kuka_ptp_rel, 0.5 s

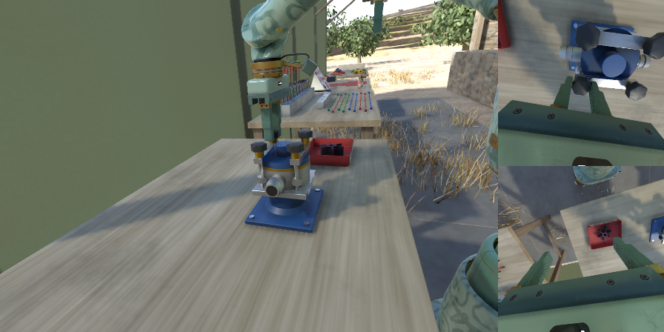R joints 134 53 -97 112 -107 128 -165, 399 -244 369, 0 0 -100, 0 100 0, 110. L joints 114 18 -124 65 -87 84 -172, 601 167 161, 0 0 -100, 8 100 0, 30. Torso joints 321. Base. Camera 401 707 309, 42 -83 -36, -91 -41 -11

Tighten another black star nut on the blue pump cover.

L: PTP_REL {A1 0.51, A2 -0.03, A3 0.02, A4 -0.03, A5 0.14, A6 0.63, A7 2.63}
L: GRIP(42.4)
